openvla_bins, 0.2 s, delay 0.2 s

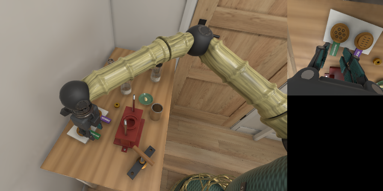R -212 143 590, -8 62 78, 40 -70 60, 42. Camera 628, 7 -62 -78

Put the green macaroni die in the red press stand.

129 136 136 127 129 127 95
